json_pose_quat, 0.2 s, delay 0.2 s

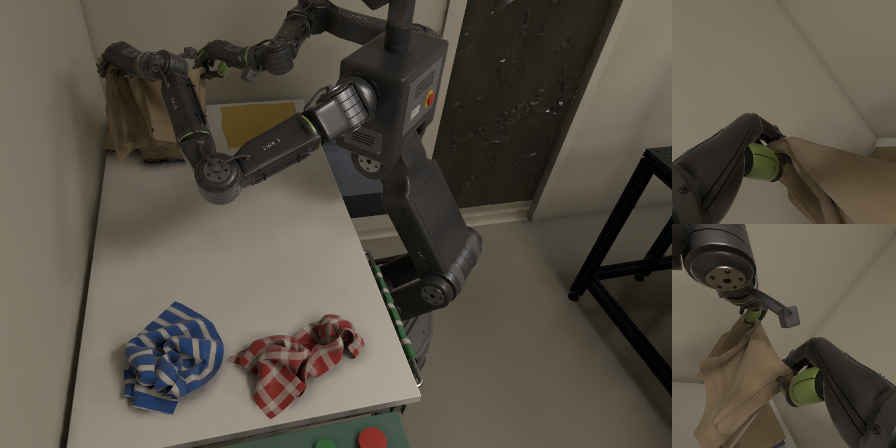R 452 229 1136, 63 13 -77, 75 16 64, 1, tips 17 45 121, 20 64 127, 3 58 125, -12 51 121, -28 53 109. L 607 366 1145, 64 -1 -77, -77 0 -64, 0, tips 20 -46 121, 21 -62 126, 4 -60 125, -12 -54 122, -28 -55 109. Base. Camera -453 1146 1759, 35 -66 -66, -86 -51 6
{"right": {"position": [0.452, 0.229, 1.136], "rotation": [0.216, 0.592, 0.731, 0.263], "gripper": 0.001, "thumb": [0.017, 0.045, 0.121], "index": [0.020, 0.064, 0.127], "middle": [0.003, 0.058, 0.125], "ring": [-0.012, 0.051, 0.121], "little": [-0.028, 0.053, 0.109]}, "left": {"position": [0.607, 0.366, 1.145], "rotation": [0.240, -0.662, 0.666, -0.244], "gripper": 0.000, "thumb": [0.020, -0.046, 0.121], "index": [0.021, -0.062, 0.126], "middle": [0.004, -0.060, 0.125], "ring": [-0.012, -0.054, 0.122], "little": [-0.028, -0.055, 0.109]}, "base": [0.000, 0.000, 0.000]}

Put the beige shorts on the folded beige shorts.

{"right": {"position": [0.450, 0.228, 1.137], "rotation": [0.216, 0.590, 0.732, 0.265], "gripper": 0.000, "thumb": [0.021, 0.079, 0.099], "index": [0.019, 0.031, 0.112], "middle": [0.005, 0.045, 0.119]}, "left": {"position": [0.609, 0.367, 1.145], "rotation": [0.242, -0.665, 0.663, -0.244], "thumb": [0.022, -0.080, 0.099], "index": [0.020, -0.034, 0.114], "middle": [0.005, -0.047, 0.119]}, "base": [0.034, -0.006, -0.102]}
